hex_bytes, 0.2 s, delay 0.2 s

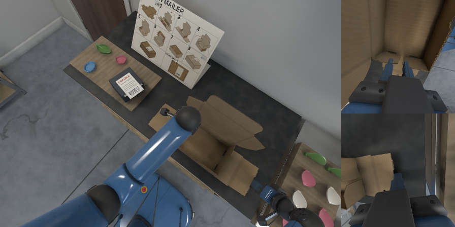R 394 703 -75, -9 93 37, 79 29 -54, 0. L 92 650 157, 8 99 12, -62 15 -77, 29. Base. Camera 726, 5 95 32, 100 -5 0

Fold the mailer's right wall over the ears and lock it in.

8417417979DD7107F1FFF800800800800800800AD4800800800
